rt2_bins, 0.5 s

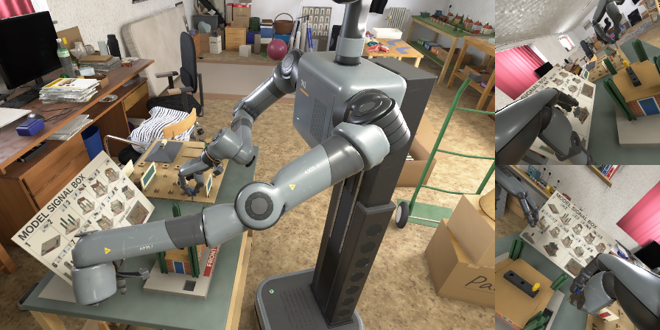R 474 -80 211, 7 -2 -100, 93 -35 7, 1, tips 17 37 123, 24 52 124, 6 56 124, -14 42 56. L 684 126 154, 4 -27 -96, -13 95 -27, 96, tips 17 13 122, 29 -106 123, 6 -107 125, -18 -107 121. Base. Camera 475 682 829, -20 -80 -57, -97 23 1

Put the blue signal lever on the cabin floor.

0 152 199 103 128 128 128 255 128 128 128 128 128 128 128 128 128 128 128 128 128 128 128 128 128 128 0 128 128 128 128 128 128 128 128 128 128 128 128 128 128 128
